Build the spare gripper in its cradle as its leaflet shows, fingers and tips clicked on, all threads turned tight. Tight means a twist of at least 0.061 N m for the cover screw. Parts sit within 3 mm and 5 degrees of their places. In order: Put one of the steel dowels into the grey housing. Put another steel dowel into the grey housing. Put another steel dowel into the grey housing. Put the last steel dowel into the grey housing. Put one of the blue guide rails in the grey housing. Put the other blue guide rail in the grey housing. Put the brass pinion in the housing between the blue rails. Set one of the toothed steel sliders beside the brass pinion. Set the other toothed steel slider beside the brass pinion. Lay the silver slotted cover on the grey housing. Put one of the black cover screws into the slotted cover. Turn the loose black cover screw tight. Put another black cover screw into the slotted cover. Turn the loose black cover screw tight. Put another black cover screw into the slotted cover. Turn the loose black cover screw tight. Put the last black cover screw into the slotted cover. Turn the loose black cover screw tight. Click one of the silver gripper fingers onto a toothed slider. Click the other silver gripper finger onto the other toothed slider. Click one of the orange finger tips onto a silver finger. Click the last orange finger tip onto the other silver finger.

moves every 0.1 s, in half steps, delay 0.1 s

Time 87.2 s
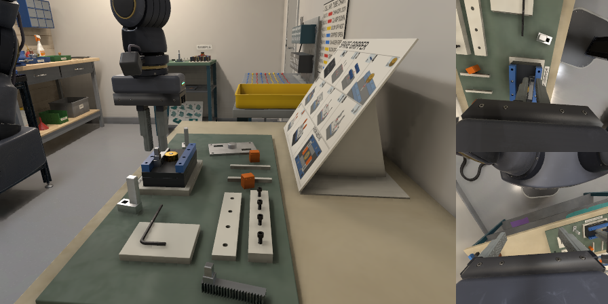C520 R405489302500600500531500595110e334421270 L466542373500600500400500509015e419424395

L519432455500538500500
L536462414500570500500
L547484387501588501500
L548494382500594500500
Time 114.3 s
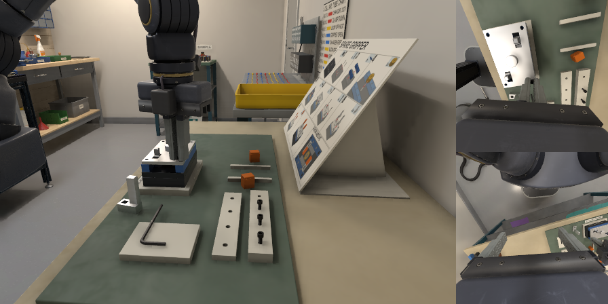C520 R405489302500600500531500595110e334421270 L477548367500600500585500447007e439443418

L499500501501622499500
L499500501500620500500e510524528
L499498501500614500510
L499498501500572500506
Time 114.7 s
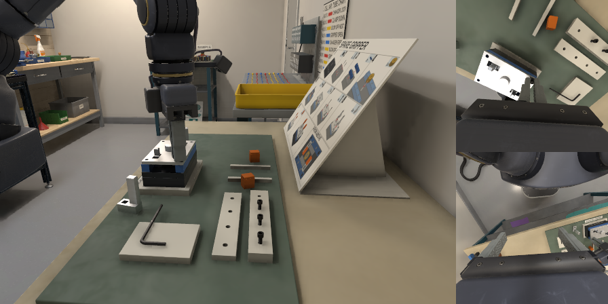C520 R405489302500600500531500595110e334421270 L477548367500600500526500403007e440446421

hold
hold
L497500500500500500500
hold
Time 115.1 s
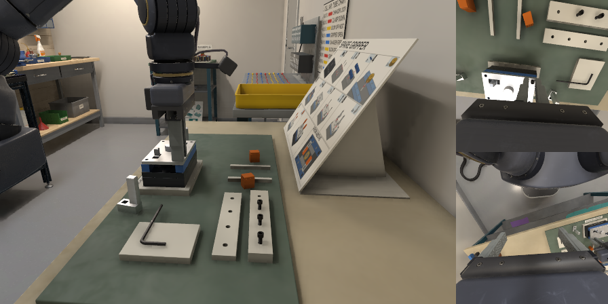C520 R405489302500600500531500595110e334422270 L477548368500600501494501400013e441448423

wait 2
L499498499499452499500
L499498499499406499500
L497498497500382500500
L499498499500380500500
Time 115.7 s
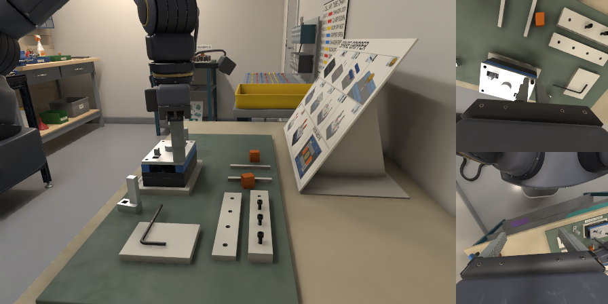C520 R405489302500600500531500595110e334421270 L477548367500600500525500403013e440446422

L499498499500378500500e493484478
L500498500500380500500
L499498501500382500500
L500498500500382500500
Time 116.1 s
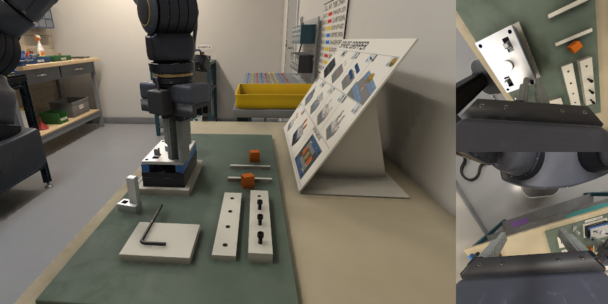C520 R405489302500600500531500595110e334422270 L477548367500600500589500455013e438442417

L499498499500380500500
L499498499500380500500
L499498501500378500500
L499500501500378500500
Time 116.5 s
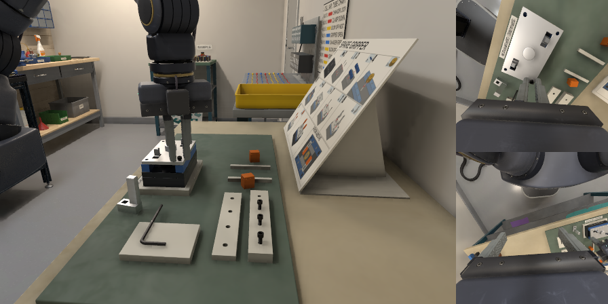C520 R405489302500600500531500595110e334422270 L477548367500600500588500547013e436437410

L499500501500382500500
L497498500500382500500e494488476
L497498500500380500500
L499498501500380500500
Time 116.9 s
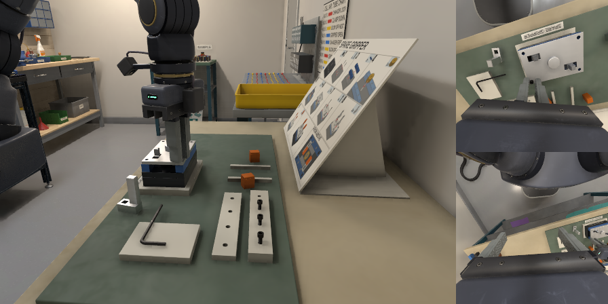C520 R405489302500600500531500595110e334421270 L477548367500600500534500594013e434435405

L499500501500378500500
L499498501500382500500
L497498500500380500500
L497498500500382500500
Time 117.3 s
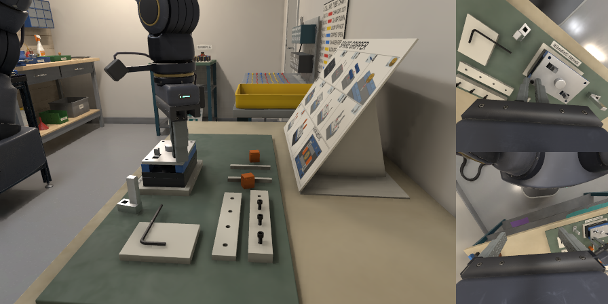C520 R405489302500600500531500595110e334421270 L477548367500600500443500582013e432432397

L497500500500380500500
L496500502500380500500
L499498501501380499500e488496468
L499498501501380499500
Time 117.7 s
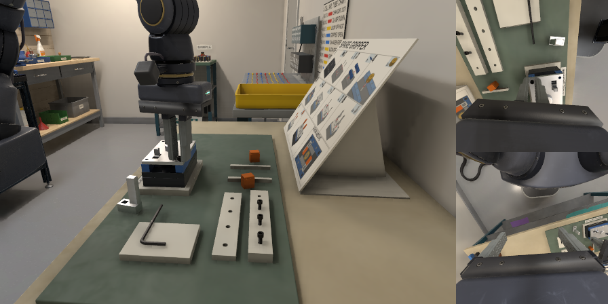C520 R405489302500600500531500595110e334421270 L477548367500600500401500511013e429431390

L497500500500380500500
L497498500500388500487
L497498500500428500500
L499498501500472500500
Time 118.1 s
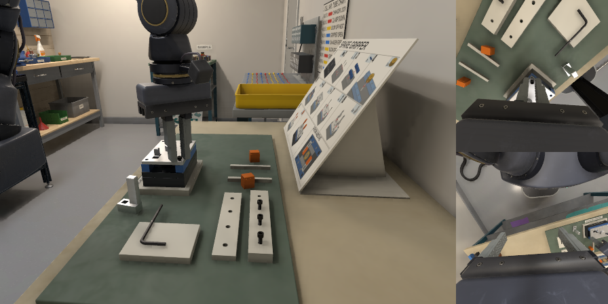C520 R405489302500600500531500595110e334422270 L477548367500600500423500436013e427430383

L499500501
hold
hold
L499500501501508499500
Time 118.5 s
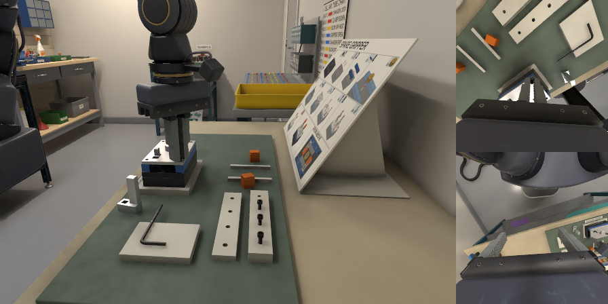C520 R405489302500600500531500595110e334422270 L477548367499600500426500432007e427430383

L499500501500546500500
L499500501499590499500
L499500501500614500500
L499500501500622500500
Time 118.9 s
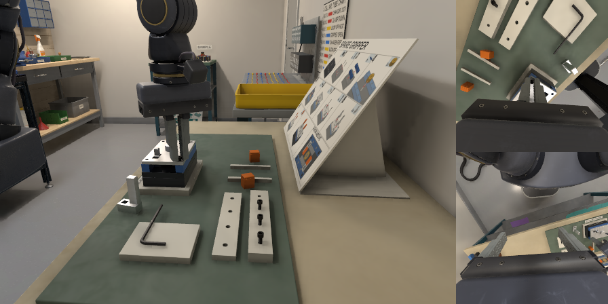C520 R405489302500600500531500595110e334422270 L477548367500600500402500478007e429431388

L499500501500620500500
L499500501499618501500
L500500500499620501500
L500500500500620500500e515512540
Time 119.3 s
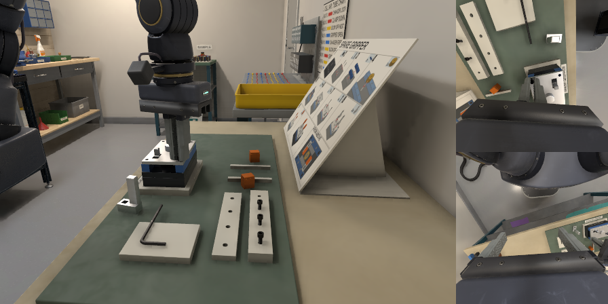C520 R405489302500600500531500595110e334422270 L477548367500600500413500550007e430432393

L499500501500620500500
L499500501500618500500
L497500500500618500500
L497500500500620500500
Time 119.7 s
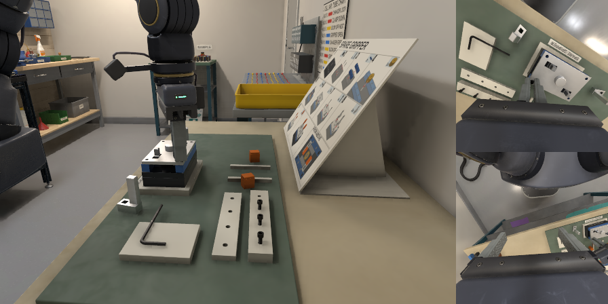C520 R405489302500600500531500595110e334422270 L477548367500600500480500598007e433434401

L497500500500620500500
L497500500500618500500
L497500500500618500500
L497500500500620500500
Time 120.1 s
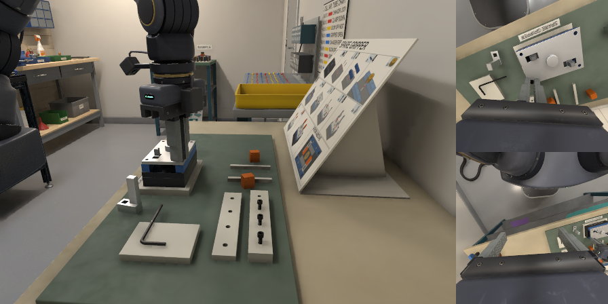C520 R405489302500600500531500595110e334422270 L477548367500600500560500580007e435436407

L497500500500622500500
L499500501500622500500e515520532
L499500501500620500500
L499500501500618500500
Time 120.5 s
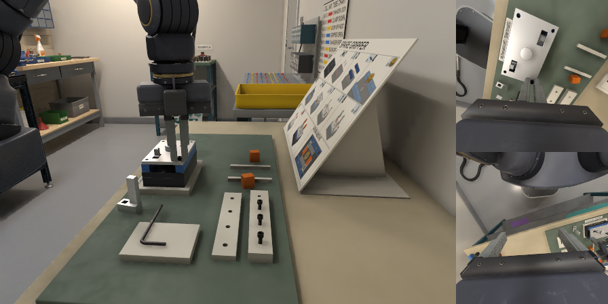C520 R405489302500600500531500595110e334421270 L477548367500600500600500507007e437439413

L499500501500618500500
L499500501500620500500
L499500501500618500500
L499500501500618500500
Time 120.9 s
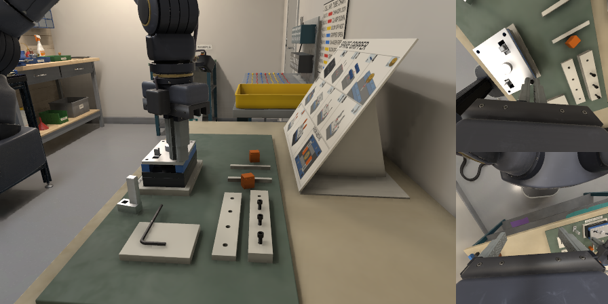C520 R405489302500600500531500595110e334421270 L477548367499600500564500423007e440444419

L499500501499622499500e510526528
L499500501499612499510
L499500501499572499505
L499500501500528500500
